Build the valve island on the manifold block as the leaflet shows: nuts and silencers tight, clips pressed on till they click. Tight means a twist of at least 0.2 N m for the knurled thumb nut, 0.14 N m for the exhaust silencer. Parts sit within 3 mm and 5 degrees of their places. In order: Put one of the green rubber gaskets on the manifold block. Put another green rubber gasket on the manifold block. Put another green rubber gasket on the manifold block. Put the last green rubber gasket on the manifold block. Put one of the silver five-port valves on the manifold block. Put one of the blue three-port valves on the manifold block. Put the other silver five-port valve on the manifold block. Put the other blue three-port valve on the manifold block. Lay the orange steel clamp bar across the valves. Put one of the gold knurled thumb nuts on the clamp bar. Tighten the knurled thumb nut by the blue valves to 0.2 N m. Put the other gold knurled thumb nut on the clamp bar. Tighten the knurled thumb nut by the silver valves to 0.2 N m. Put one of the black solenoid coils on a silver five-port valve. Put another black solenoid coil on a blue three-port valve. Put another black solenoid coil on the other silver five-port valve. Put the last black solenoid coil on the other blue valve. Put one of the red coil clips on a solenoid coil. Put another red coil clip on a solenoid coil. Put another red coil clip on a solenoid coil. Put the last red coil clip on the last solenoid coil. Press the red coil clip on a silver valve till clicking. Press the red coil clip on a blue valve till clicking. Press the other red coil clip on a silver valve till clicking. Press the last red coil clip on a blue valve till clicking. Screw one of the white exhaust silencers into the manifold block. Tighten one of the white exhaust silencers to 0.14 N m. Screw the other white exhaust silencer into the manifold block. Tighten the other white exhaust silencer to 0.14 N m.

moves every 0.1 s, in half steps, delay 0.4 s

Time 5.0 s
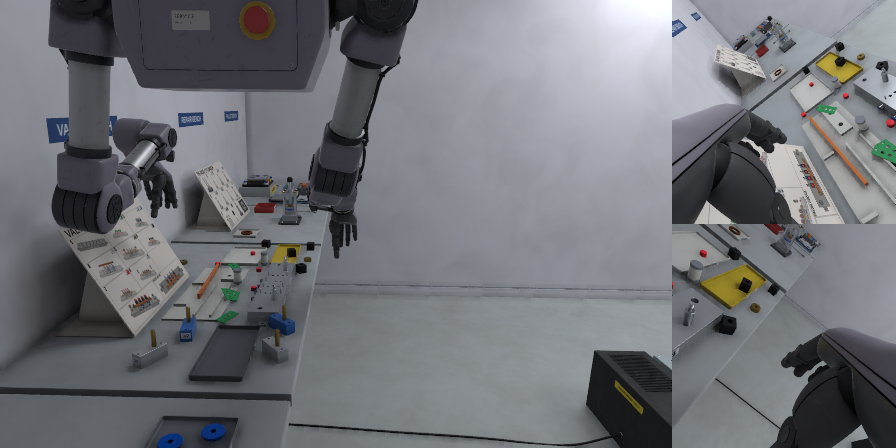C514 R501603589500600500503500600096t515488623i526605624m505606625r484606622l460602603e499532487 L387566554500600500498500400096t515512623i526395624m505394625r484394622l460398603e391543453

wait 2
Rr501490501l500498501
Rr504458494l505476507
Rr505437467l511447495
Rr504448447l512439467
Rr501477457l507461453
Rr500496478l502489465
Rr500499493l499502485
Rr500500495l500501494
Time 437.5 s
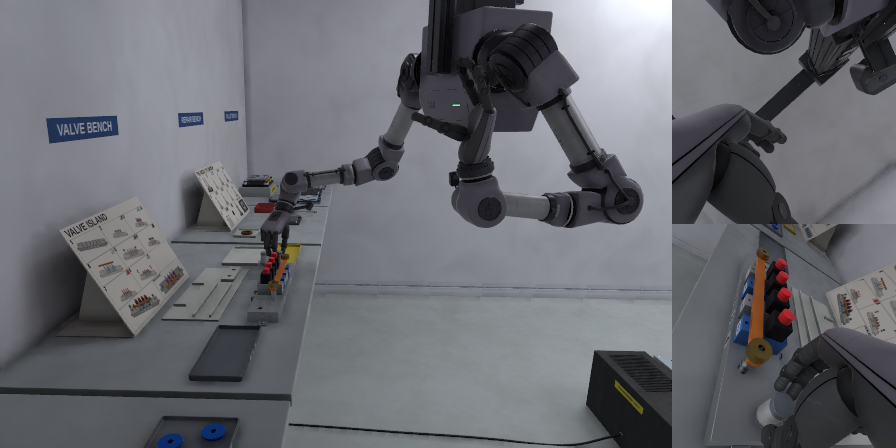C514 R453618627499600502464502407034t515522624i523571625m505571625r489540566l473538559e536546646 L545493467422438496438578496096t515512623i526395624m505394625r484394622l460398603e642546491

R500498496500396496500
R502496495500400496500
R503496494503418496500
R504496495503438496500
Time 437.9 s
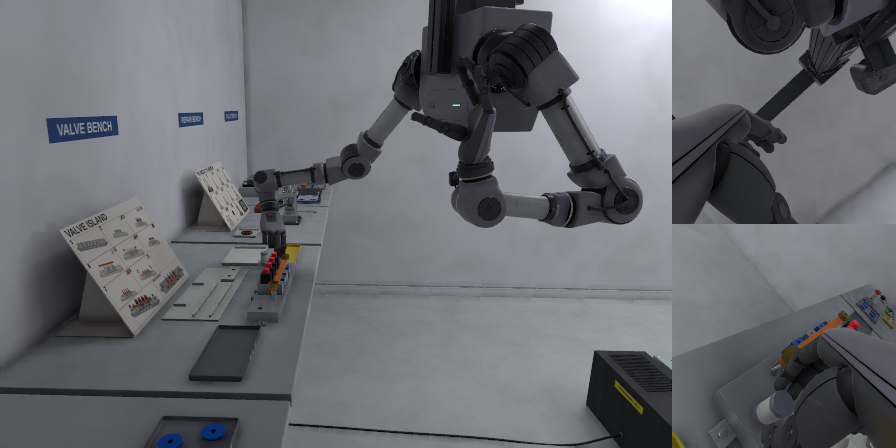C514 R453619627499600501542501409034t515522624i523571625m505571625r489540566l473538559e512542631 L545493467422438496438578496096t515512623i526395624m505394625r484394622l460398603e642546491

R504498498503468496500
hold
hold
hold
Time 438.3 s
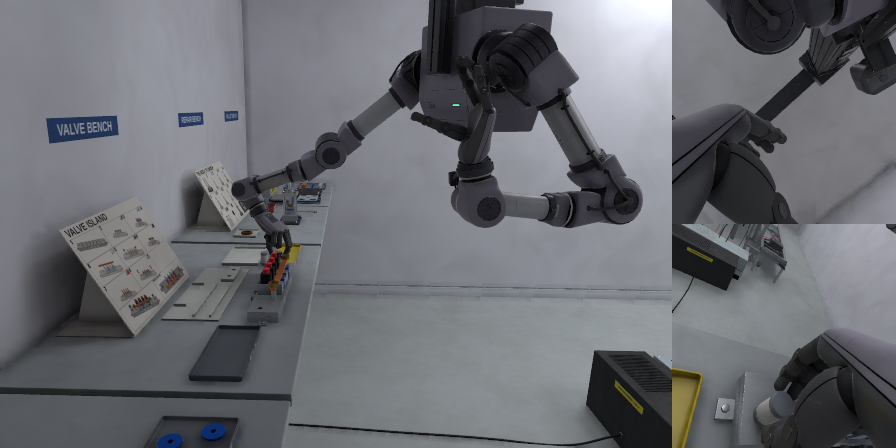C514 R452618626499600500592501460034t515522624i523571625m505571625r489540566l473538559e495533613 L545493467422438496438578496096t515512623i526395624m505394625r484394622l460398603e642546491

hold
Ri500501500
Rt500503500i500497500m500496500
R499500498498500501500t500505500i500496500m500495500
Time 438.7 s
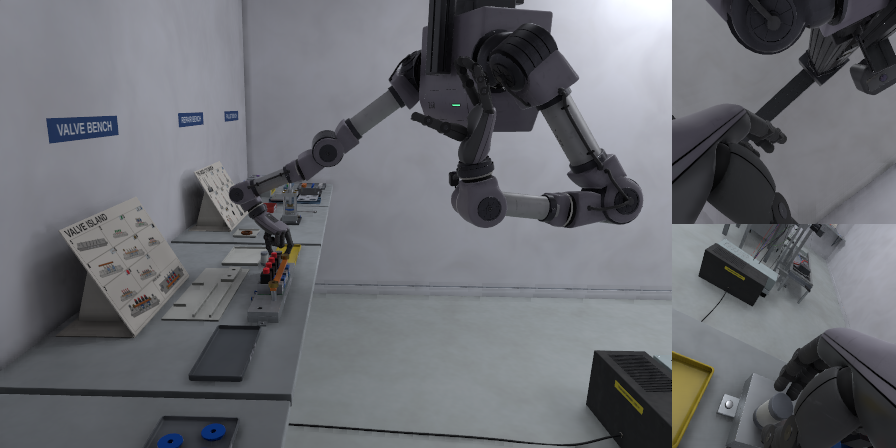C514 R453618626501600501596500473034t515522624i523571625m505571625r489540566l473538559e493531610 L545493467422438496438578496096t515512623i526395624m505394625r484394622l460398603e642546491

Rm500495500
R501502502500502500500t500504500i500496500m500495500
R500500500500504500500t500504500i500496500m500495500
R498500501500508500500t500504500m500495500
R500500500500532500500t500504500i500499500m500495500
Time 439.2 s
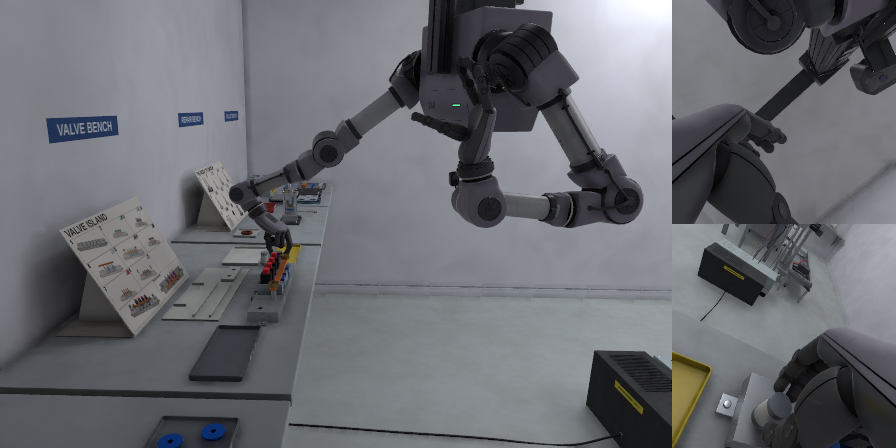C514 R453618626500600500596500473027t515526624i522569625m505567625r489540566l473538559e494531610 L545493467422438496438578496096t515512623i526395624m505394625r484394622l460398603e642546491

R500500500500558500500t500501500m500499500
R502502504500582500500t501506498i500496499m500498498r500500499
R501502502498600501500t502512496i499494498m500495497r500500497l500500497
R501500502499606503500t502516495i499492498m500494497
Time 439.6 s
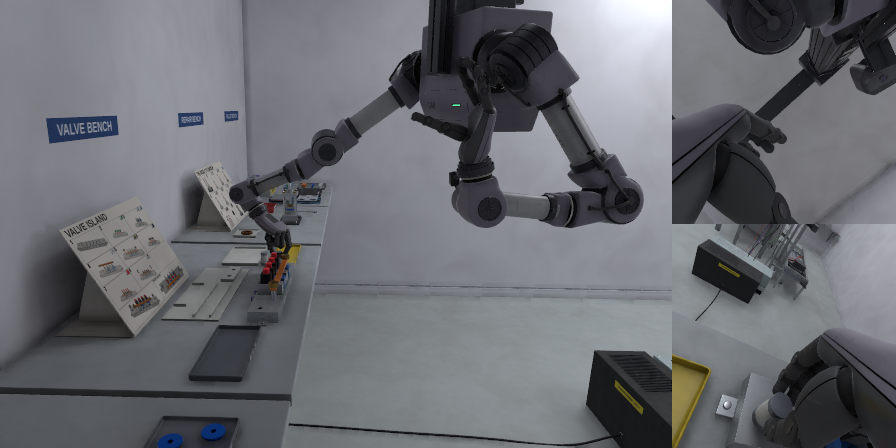C514 R453618626500600500594500467020t515529625i522566625m505562626r489540566l473538559e493530610 L545493467422438496438578496096t515512623i526395624m505394625r484394622l460398603e642546491

R503498501498606501500t502514496r500500497
R503498501497606499500t503514496m500494498r500500497l500500498
R502498499496608502500l500500498
R504498498497606504500r500500497l500500498
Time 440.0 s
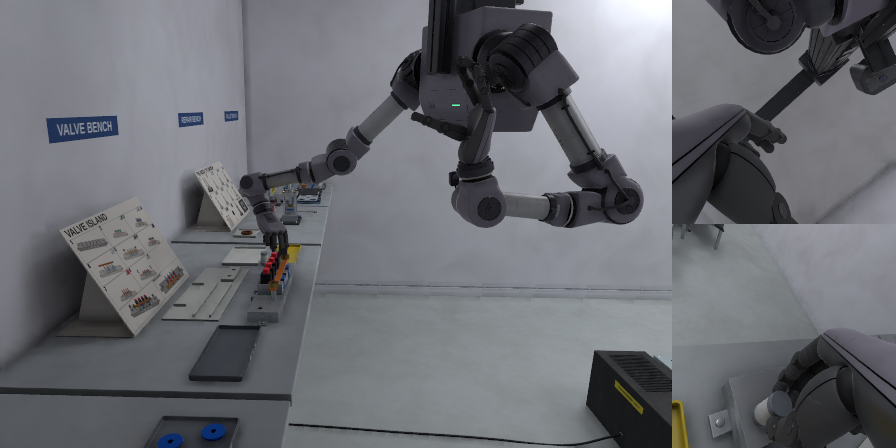C514 R452618626500600501556501417017t514531624i522565625m505561624r489540564l473538558e504539623 L545493467422438496438578496096t515512623i526395624m505394625r484394622l460398603e642546491

R504498498496604502500m500495498r500501497l500501498
R503498496498604501500
R503498496499600503500t504515496r500501498l500501498
R502498495499600503500
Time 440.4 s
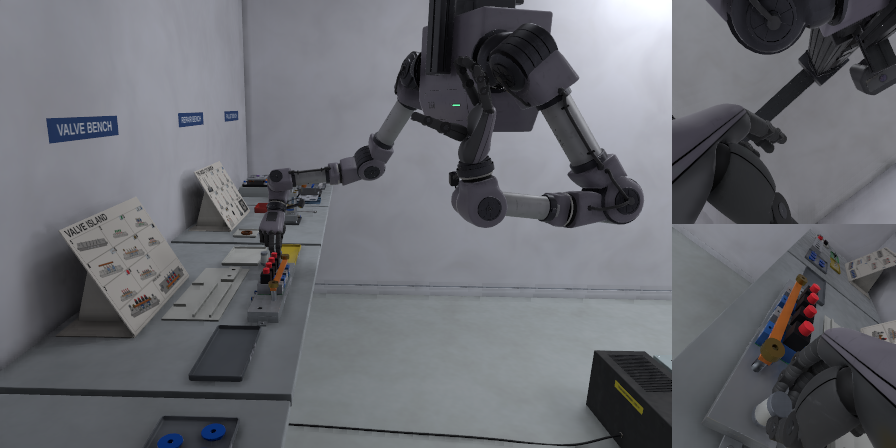C514 R452618627501600502479502402016t514531624i522564625m505560625r489540561l473538555e527545642 L545493467422438496438578496096t515512623i526395624m505394625r484394622l460398603e642546490

R501498493499602503500r500501498l500501498
R499498494500604504500
R499498494502602504500
R499498494501604502500
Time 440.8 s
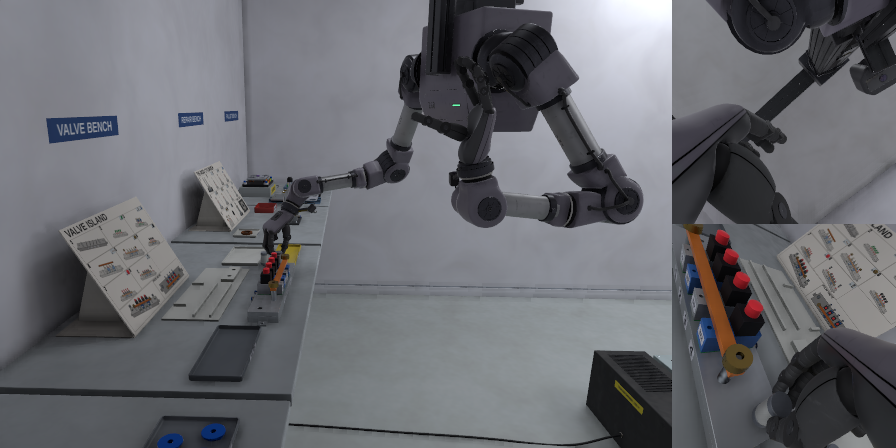C514 R453618627502600501417502444016t514531624i522564625m505560625r488542557l473539553e548548647 L545493467422438496438578496096t515512623i526395624m505394625r484394622l460398603e642546491

R496498493501606502500
R494498494503604501500
R494496494503604501500
R495496496503606501500
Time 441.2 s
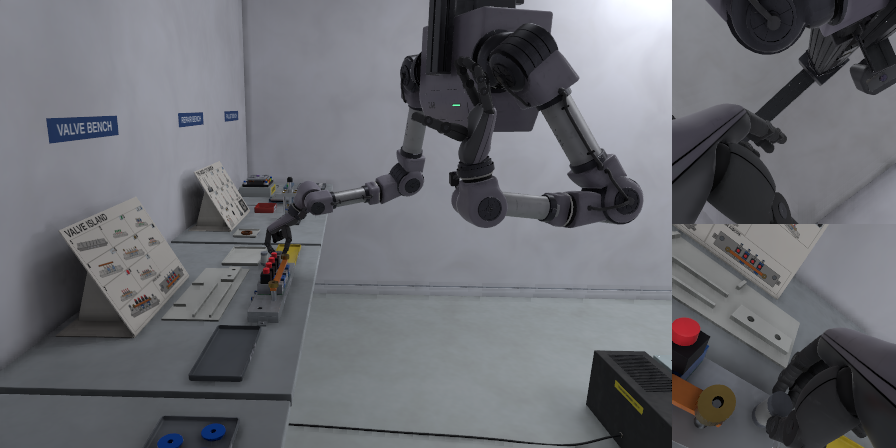C514 R453619627501600499402501520016t514531624i522564625m505560625r488542556l472540551e557557633 L545493467422438496438578496096t515512623i526395624m505394625r484394622l460398603e642546491

R494496497503606501500t505514496i499492498
R494496497502604499500
R492496498502606499500
R493496499502608499500
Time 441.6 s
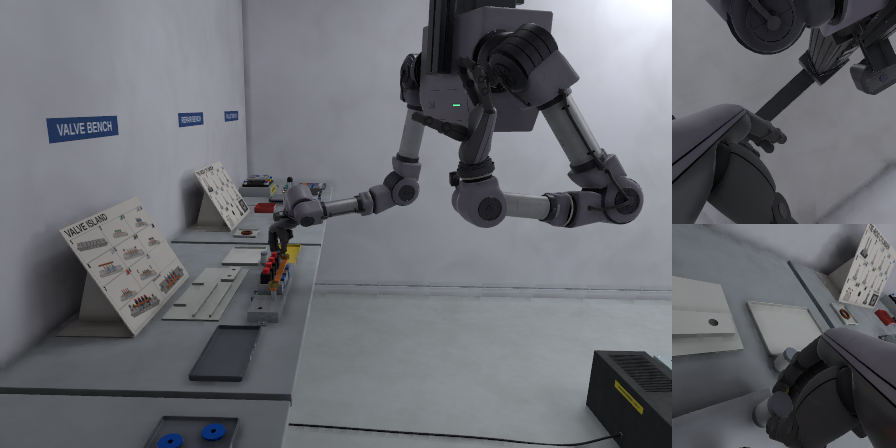C514 R454619626500600499446501584016t514531624i522564625m505560625r488542556l472540551e550561615 L545493467422438496438578496096t515512623i526395624m505394625r484394622l460398603e642546491

R493496499502606499500
R494496501500604500500
R494496501500606500500
R495494503501592497500
